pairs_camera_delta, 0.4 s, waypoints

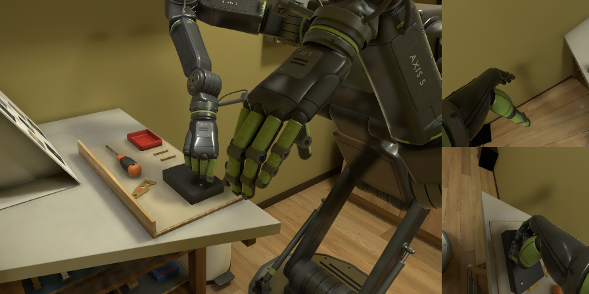R -27 76 829, -2 90 44, 0 44 -90, 0, tips 18 35 106, 19 54 108, 7 45 64, -10 43 57, -22 41 52. L 60 20 424, -2 90 44, 80 -25 55, 96, tips 15 12 123, 21 -106 124, 4 -106 125, -13 -107 122, -28 -104 102. Base. Camera 470, 2 -90 -44

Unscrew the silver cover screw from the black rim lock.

R: position x=-2 y=+0 z=+1 rotation rx=+0.0 ry=+7.0 rz=+3.8 grip=+3 thumb thumb_x=-1 thumb_y=-3 thumb_z=+0 index index_x=+0 index_y=+4 index_z=+0 middle middle_x=+0 middle_y=+0 middle_z=+1 ring ring_x=+0 ring_y=+0 ring_z=+1 little little_x=+0 little_y=+0 little_z=+1 | L: position x=+0 y=+0 z=+0 | base forward=+0 left=+0 turn_left=+0.0
